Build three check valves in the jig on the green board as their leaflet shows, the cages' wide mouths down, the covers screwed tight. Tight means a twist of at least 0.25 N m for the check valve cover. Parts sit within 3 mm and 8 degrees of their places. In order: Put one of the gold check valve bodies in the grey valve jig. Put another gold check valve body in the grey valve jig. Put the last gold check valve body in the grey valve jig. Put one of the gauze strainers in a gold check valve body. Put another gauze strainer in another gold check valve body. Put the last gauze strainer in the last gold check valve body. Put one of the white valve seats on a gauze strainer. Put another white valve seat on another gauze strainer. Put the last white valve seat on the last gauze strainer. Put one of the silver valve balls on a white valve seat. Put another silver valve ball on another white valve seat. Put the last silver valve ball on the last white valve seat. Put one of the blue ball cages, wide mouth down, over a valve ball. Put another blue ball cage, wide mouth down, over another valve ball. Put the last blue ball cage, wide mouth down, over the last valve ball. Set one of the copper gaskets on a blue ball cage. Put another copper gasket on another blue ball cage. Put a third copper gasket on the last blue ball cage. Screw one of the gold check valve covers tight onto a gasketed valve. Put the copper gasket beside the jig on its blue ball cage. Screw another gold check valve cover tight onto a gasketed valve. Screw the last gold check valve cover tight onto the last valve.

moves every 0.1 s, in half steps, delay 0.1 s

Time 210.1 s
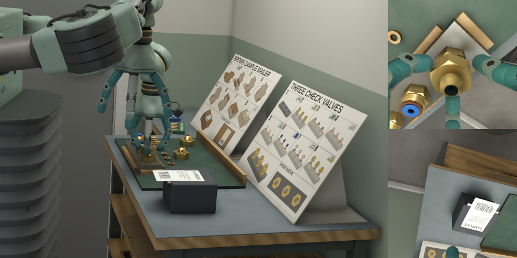C514 R472577575500600500500500600142t500418647i571541647m429541647e458532508 L476622672500600500519500402049t500532646i528484647m471484646e440551732

L498498501499338498500e498528501
L498498501499338498500
L498498501499336498500
L498496499500336500500
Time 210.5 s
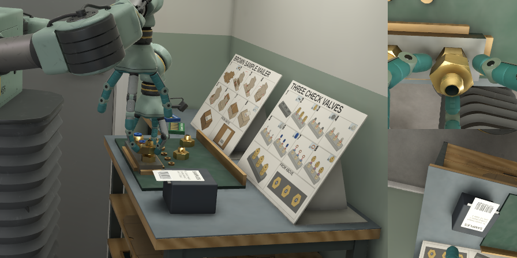C514 R472577575500600500500500600142t500418647i571541647m429541647e458532508 L476622672500600500587500451049t500532646i529484647m471484646e440555732

L498496499500336500500
L498498499500338500500
L498498499500338500500
L498498499500338500500
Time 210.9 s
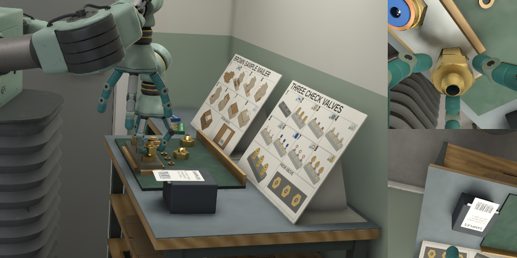C514 R472577575500600500500500600142t500418647i571541647m429541647e458532508 L476622672500600500593500536049t500532646i529484647m471484646e439561732

L498498499500338500500
L498498499500336500500
L498498499500336500500
L498496499500336500500
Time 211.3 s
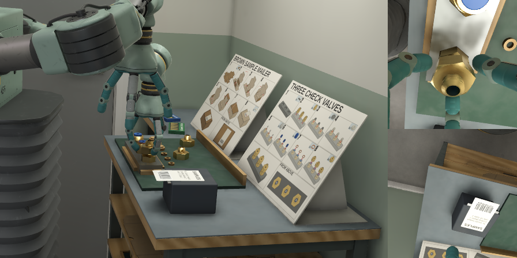C514 R472577575500600500500500600142t500418647i571541647m429541647e458532508 L476622672500600500533500594049t500532646i529484647m471484646e439567732

L498496499500346500500
L498496499500386500500
L498498499500434500500
hold
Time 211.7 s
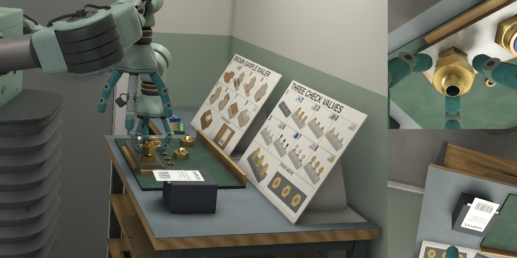C514 R472577575500600500500500600142t500418647i571541647m429541647e458532508 L475622672500600500458500591049t500532646i529484647m471484646e438572731

hold
hold
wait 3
Lt500496500i495502500m504502500
hold
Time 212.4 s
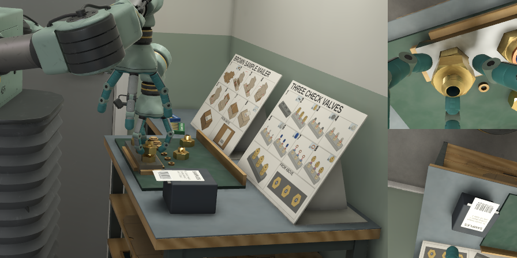C514 R472577575500600500500500600142t500418647i571541647m429541647e458532508 L476622672500600500452500588049t500532646i529484647m471484646e438572731

Lt500496500i495502500
L498498501500508500500t500496500i495503500m504502500
L498498501500548500500t500496500i496503500m504502500
L498498501500594500500t500501500i498501500m500499500
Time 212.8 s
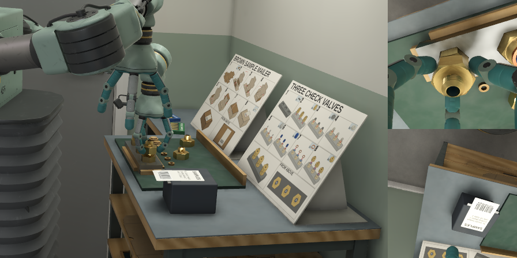C514 R472577575500600500500500600142t500418647i571541647m429541647e458532508 L476622672500600500454500589039t500527646i523486647m475486646e438572731

L499498498500634500500t500496499i494504497m506503498
L499498498500654500500t500491497i488508494m512507495
L499496498499660498500t500488496i486510493m515508494
L500496500499662498500
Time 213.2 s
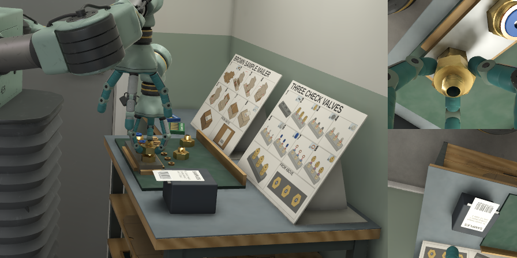C514 R472577575500600500500500600142t500418647i571541647m429541647e458532508 L476623672500600500519500598037t500527647i522487646m476487646e439566732

L498496499499662498500t500488495i485509493m514507494
L498496499500664500500t500487494i484510492m515508493e506460500
L498496499500664500500t500487495
L499496498500664500500
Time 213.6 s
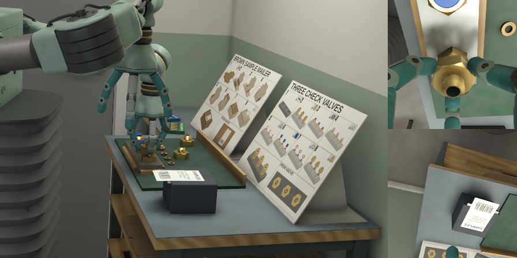C514 R472577575500600500500500600142t500418647i571541647m429541647e458532508 L476623672500600500587500548036t500527646i522487646m477487646e439560732

L498496499500662500500
L497496497500662500500
L497496497500662500500
L497496497500664500500
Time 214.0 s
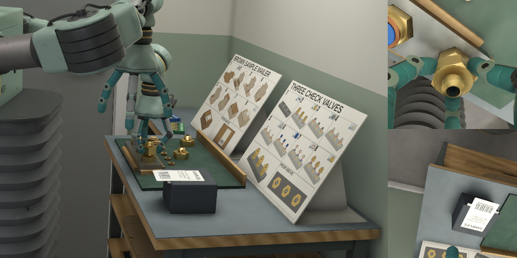C514 R472577575500600500500500600142t500418647i571541647m429541647e458532508 L476623673500600500593500464036t500527646i522487646m477487646e440555732

L497496497500664500500
L497496497500664500500
L497496497500664500500
L497496497500664500500
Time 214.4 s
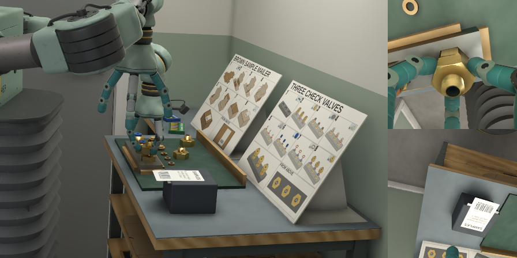C514 R472577576500600500500500600142t500418647i571541647m429541647e458532508 L476623672500600500532500405036t500526646i522487646m477486646e441551732

L498496499500662500500m514509493e505464495
L498496499500662500500
L496496499500662500500
L496496499500664500500
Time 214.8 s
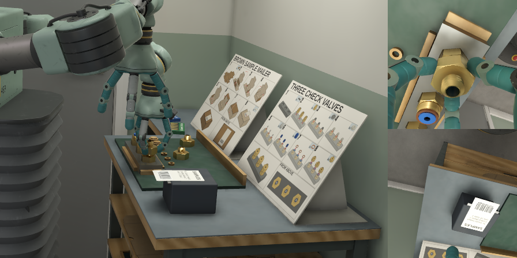C514 R472577575500600500500500600142t500418647i571541647m429541647e458532508 L476623672500600500449500414036t500526646i522487646m477486646e441545731

L496496499500664500500
L498496499500656500500
L498496499500614500500
L498496499500566500500
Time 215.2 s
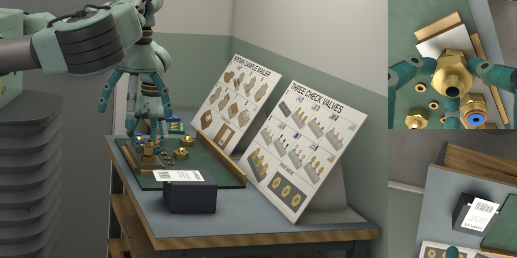C514 R472577575500600500500500600142t500418647i571541647m429541647e458532508 L476623672500600500401500483036t500526646i522487646m477486646e441541730

hold
hold
hold
hold
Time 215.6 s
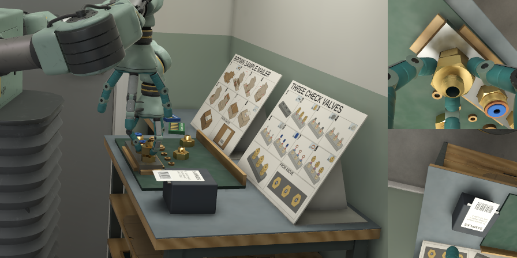C514 R472577575500600500500500600142t500418647i571541647m429541647e458532508 L476623672500600500400500502037t500527646i522487647m476486646e441541730

Lt500491497i488508495m511507496
Lt500497499i496503499m504503499
Lt500501500i501500500m499500500
L498496499502494499500t500502500i502499500m498499500
L498496499500452500500t500503500i503498500m497499500
L498496499500406500500t500504500i503498500m497498500
L498498499500366500500t500503500i504498500
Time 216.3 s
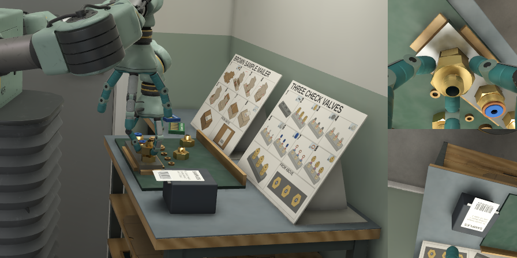C514 R472577575500600500500500600142t500418647i571541647m429541647e458532508 L476623672500600500401500484044t500530646i525485647m473485646e441542730

L498498501500346500500t500502500
L498498501500340500500t500501500
L498498501500336500500t500501500
L498498499500338500500
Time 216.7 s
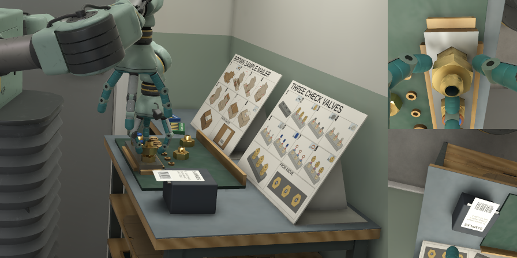C514 R472577575500600500500500600142t500418647i571541647m429541647e458532508 L476623672500600500446500416049t500532646i528483647m472484646e441546731

L498498499500336500500
L498498499500338500500m499500500e502524499
L498498499500336500500
L498496499500338500500
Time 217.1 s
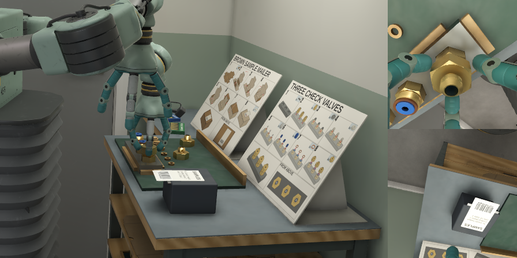C514 R472576575500600500500500600142t500418647i571541647m429541647e458532508 L476623672500600500529500404049t500533646i528483647m472484646e440550732

L498498499500336500500
L498498501500338500500
L498498501500338500500
L498498501502338499500
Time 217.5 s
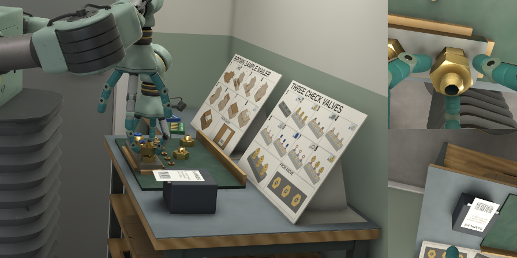C514 R472577575500600500500500600142t500418647i571541647m429541647e458532508 L476623672500600500592500461049t500533646i528483647m471484646e440555732

L498496499502336499500
L498496499500336500500
L497498497500336500500
L498498499500338500500
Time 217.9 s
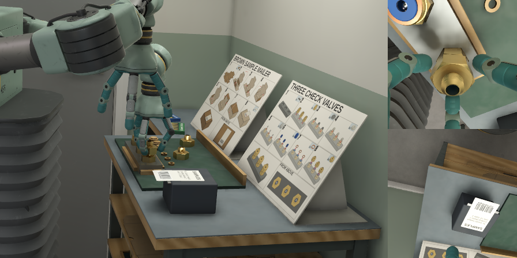C514 R472577575500600500500500600142t500418647i571541647m429541647e458532508 L476623672500600500589500546049t500533646i528483647m471484646e439561732

L498498499500338500500
L499498498500338500500
L498498499500338500500
L498498499500336500500
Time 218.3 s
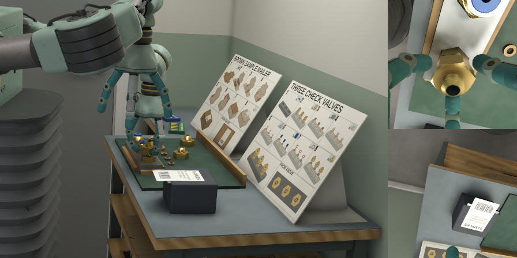C514 R472577575500600500500500600142t500418647i571541647m429541647e458532508 L476623672500600500523500597049t500533646i528483647m471484646e438567732

L498496499500344500500
L498496499500386500500
L498498499500434500500
hold
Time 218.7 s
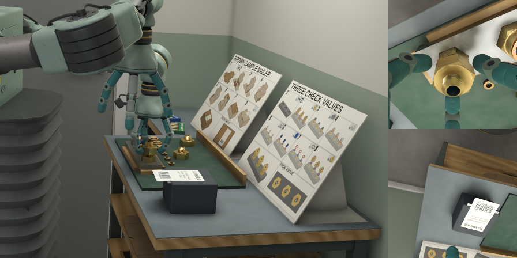C514 R472577575500600500500500600142t500418647i571541647m429541647e458532508 L476623672500600500455500590049t500533646i528483647m471484646e438572731

hold
hold
hold
Lt500496500i496503500m504502500
Li495503500
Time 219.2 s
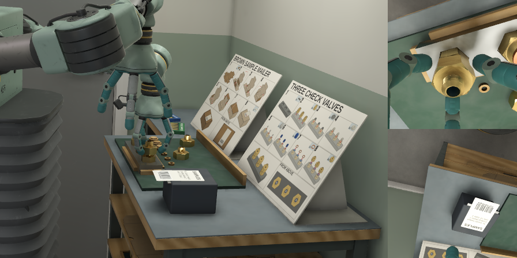C514 R472577575500600500500500600142t500418647i571541647m429541647e458532508 L476623672500600500452500588048t500532646i528484647m472484646e438572731

Lt500496500m504502500
L498496501500508500500t500496500i495503500m504502500
L498496501500548500500t500496500i495503500m504502500
L498496501502596499500t500499500i499501500m501500500
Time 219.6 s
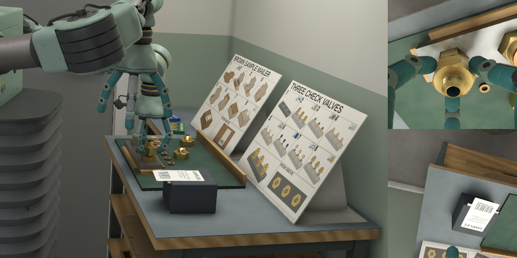C514 R472577575500600500500500600142t500418647i571541647m429541647e458532508 L476623672500600500457500590039t500528647i523486647m475486647e438571731

L499498498502634499500t500496498i493505496m507504497
L499498498500654500500t500490496i487508493m514507494
L499498498500660500500t500486495i483511491m518509492
L498496501500662500500t500487495m516508493
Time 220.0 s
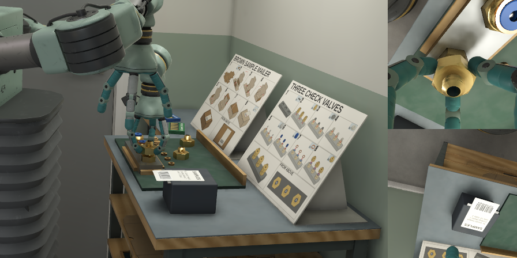C514 R472577575500600500500500600142t500418647i571541647m429541647e458532508 L476623672500600500530500595037t500527646i522487646m477487646e439566732

L498496499500662500500
L498496499500662500500
L499496498500662500500m515509493
L499496498500664500500
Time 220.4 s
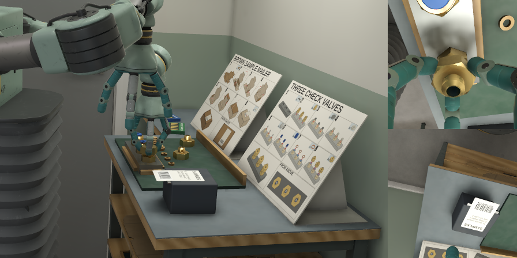C514 R472577575500600500500500600142t500418647i571541647m429541647e458532508 L476623672500600500592500539036t500527646i522488646m477487646e439561732

L499496498500664500500e508460498
L498496499500664500500
L497496497500662500500
L497496497500662500500
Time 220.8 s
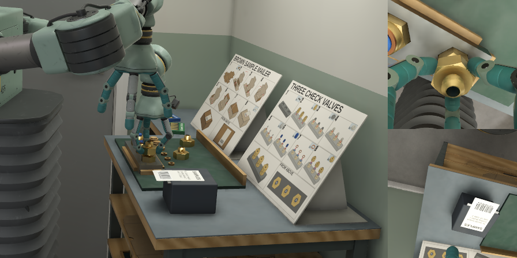C514 R472577575500600500500500600142t500418647i571541647m429541647e458532508 L476623673500600500589500454036t500527646i522487646m477487646e440555732

L497496497500662500500
L497496497500664500500
L497496497500664500500
L497496497500664500500
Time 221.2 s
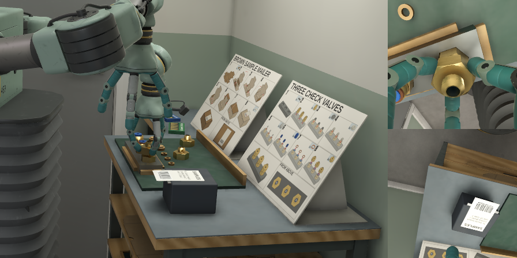C514 R472577576500600500500500600142t500418647i571541647m429541647e458532508 L476623672500600500522500402036t500526646i522487646m477487646e441550732

L497496497500664500500
L495496497500664500500
L496496499500662500500
L496496499500662500500
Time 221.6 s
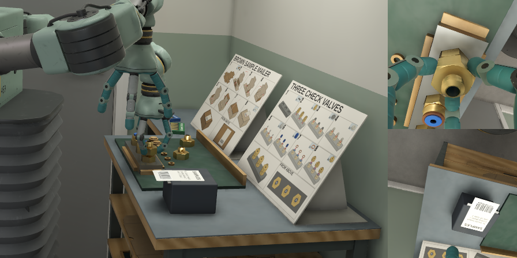C514 R472577575500600500500500600142t500418647i571541647m429541647e458532508 L476623672500600500439500421036t500526646i522487646m477487646e441546731

L498496499500662500500
L498496499502656499500
L498496499502616499500e509472487
hold
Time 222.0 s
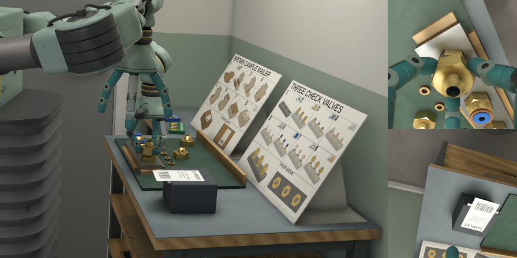C514 R472577575500600500500500600142t500418647i571541647m429541647e458532508 L476623672501600500400501490036t500526646i522487646m477487646e442542730

hold
hold
hold
hold
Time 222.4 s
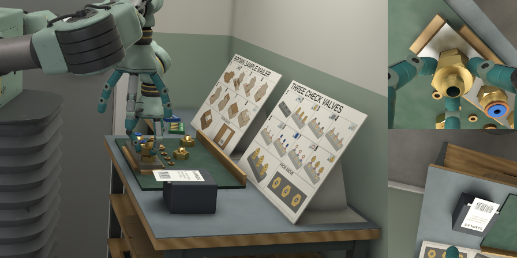C514 R472577575500600500500500600142t500418647i571541647m429541647e458532508 L476623672500600500400500502036t500526646i522487646m477487646e442540729

Lt500491497i488508495m512507496
Lt500497499i496503499m504502499
Lt500501500i501500500m499500500
L498496499500494500500t500502500i502499500m498499500
L498496499500452500500t500503500i502499500m497499500
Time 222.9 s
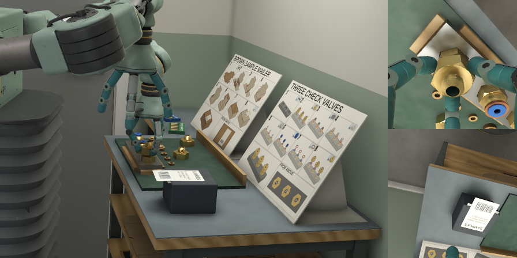C514 R472577575500600500500500600142t500418647i571541647m429541647e458532508 L476623672500600500400500502040t500528646i524486647m475486647e442540729

L498498499500404500500t500504500i503498500m497498500
L498498501500364500500t500503500
L498498501500346500500i503498500
L498498501500340500500t500501500
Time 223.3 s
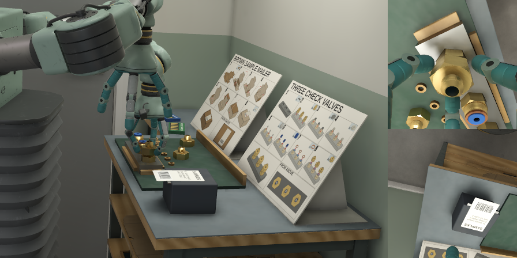C514 R472577575500600500500500600142t500418647i571541647m429541647e458532508 L476623672500600500416500446047t500532646i527484647m472484647e442543730

L498498499500338500500m499500500
L498498499500338500500
L498498499500338500500
L498496499499338498500
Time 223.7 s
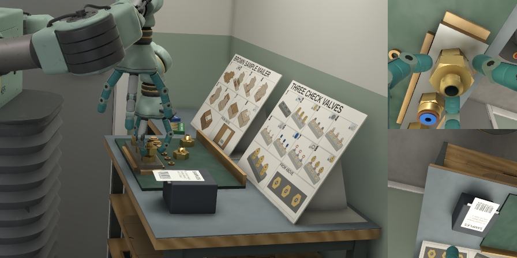C514 R472577575500600500500500600142t500418647i571541647m429541647e458532508 L476623672500600500486500401049t500532646i528484647m472484647e441548731

L498496499499336498500
L498496499499336498500
L498498501500336500500
L498498501500338500500
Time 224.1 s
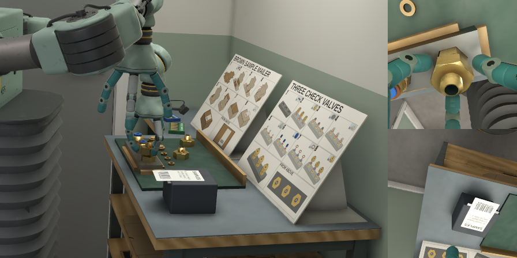C514 R472577575500600500500500600142t500418647i571541647m429541647e458532508 L476623672500600500567500426049t500532646i528484647m471484647e440553732

L498498501500338500500
L498498499500338500500
L498498499500338500500e499528498
L498498499500336500500
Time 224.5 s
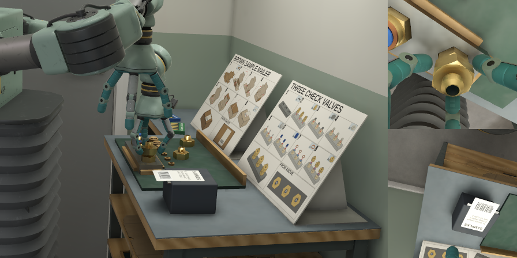C514 R472577575500600500500500600142t500418647i571541647m429541647e458532508 L476623672500600500600500503049t500532646i528484647m471484647e439558732

L498498499500336500500
L498498499500336500500
L499498498500338500500
L499496498500338500500
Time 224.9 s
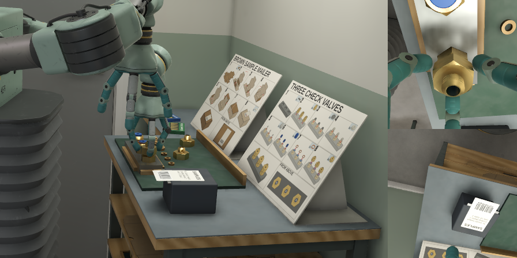C514 R472577575500600500500500600142t500418647i571541647m429541647e458532508 L476623672500600500561500579049t500532646i528484647m471484647e439563732

L498496499500338500500
L498496499500338500500
L498498499500344500500
L498498499500386500500
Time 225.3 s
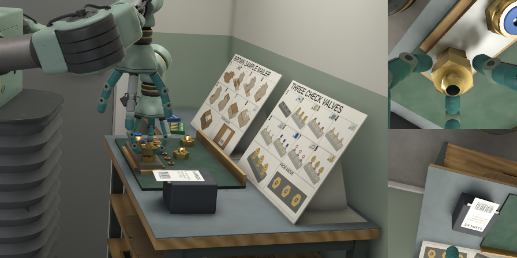C514 R472577575500600500500500600142t500418647i571541647m429541647e458532508 L476623672500600500480500598049t500532646i528484647m471484647e438569732

L498498499500432500500
hold
hold
hold
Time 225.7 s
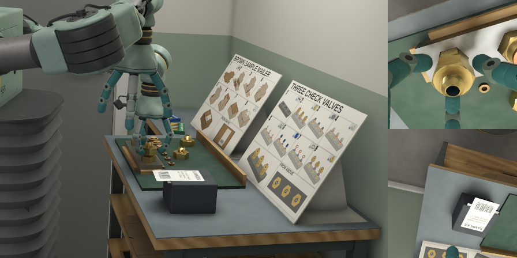C514 R472577575500600500500500600142t500418647i571541647m429541647e458532508 L476623672500600500452500588049t500532646i528484647m471484647e438571731

hold
Lt500497501i496503500m504502500
Lt500496501i495503500m505502500
L498498501500502500500t500495500i495503500m505502500
L498498501500508500500t500494500i495503500m505503500
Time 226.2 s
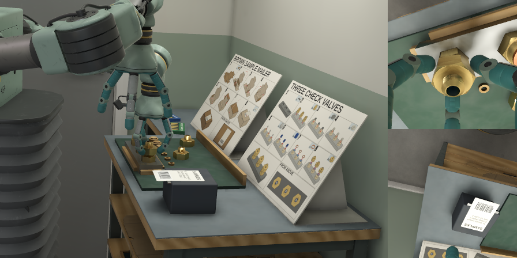C514 R472577575500600500500500600142t500418647i571541647m429541647e458532508 L476623672500600500452500588041t500529647i524486647m475486647e438571731

L498498499500544500500t500494500i495503500m501500500
L498498499500586500500t500495498i493504497m507504497
L498498499500622500500t500487494i483510491m517510492
L499498498500640500500t500479489i475516484m527515485
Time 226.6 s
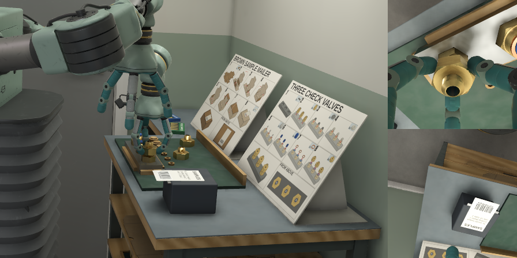C514 R472577575500600500500500600142t500418647i571541647m429541647e458532508 L475623672500600500484500599037t500527647i522487647m476487647e438569732

L499496498500644500500t500478489i474516484m528515484
L499496498499646498500t500479490m527514485
L498496499499648498500
L498496499499648498500
